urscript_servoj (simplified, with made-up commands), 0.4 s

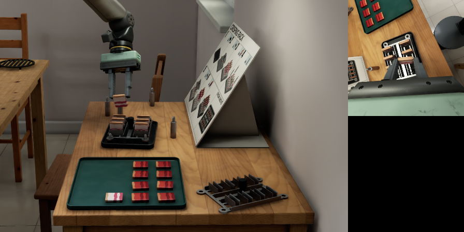R joints -23 46 14 87 -37 73 -16, 535 196 120, -1 -52 -85, -94 29 -17, 37. Torso joints 581. Base. Camera 600 -1338 564, 6 95 -31, 100 -5 2
servoj([-0.3939, 0.7972, 0.2516, 1.5254, -0.6539, 1.2700, -0.2871])
rq_move(170)
set_torso([0.581])
set_base([0.000, 0.000, 0.0000])

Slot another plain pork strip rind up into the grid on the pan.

servoj([-0.4924, 0.9819, 0.2466, 1.3156, -0.7038, 1.4865, -0.4412])
rq_move(173)
